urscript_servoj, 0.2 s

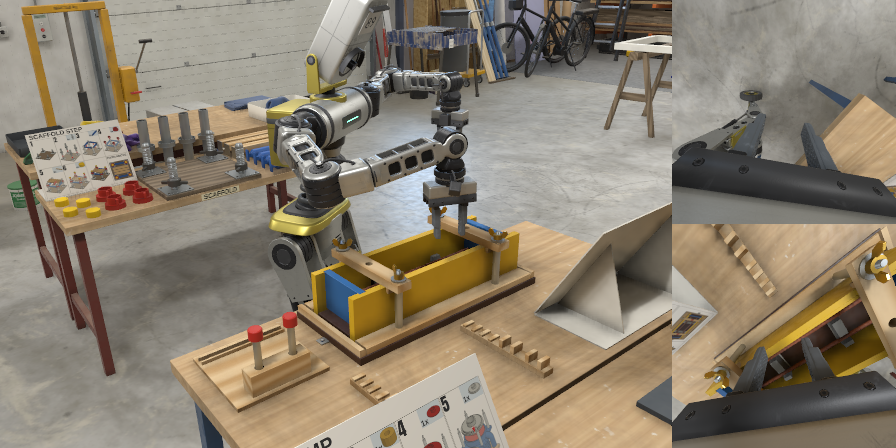R joints 79 50 -70 96 -97 101 96, 473 -253 1023, 2 0 -100, -79 -62 -1, 48. L joints 85 102 -78 130 -84 95 109, 269 399 1031, 0 0 -100, 99 -15 0, 50. Torso joints 451. Base. Camera 857 -1526 1604, -43 81 -39, 89 45 -5
servoj([1.3847, 0.8664, -1.2252, 1.6769, -1.6846, 1.7712, 1.6831]) # right
rq_move(143) # right
servoj([1.4802, 1.7872, -1.3533, 2.2700, -1.4718, 1.6541, 1.9105]) # left
rq_move(138) # left
set_torso([0.451])
set_base([0.000, 0.000, 0.0000])

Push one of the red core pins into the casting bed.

servoj([1.3367, 1.0644, -1.1994, 1.7878, -1.6572, 1.7509, 1.6178]) # right
servoj([1.4800, 1.7870, -1.3533, 2.2703, -1.4727, 1.6544, 1.9110]) # left
set_base([0.000, 0.000, -0.0001])
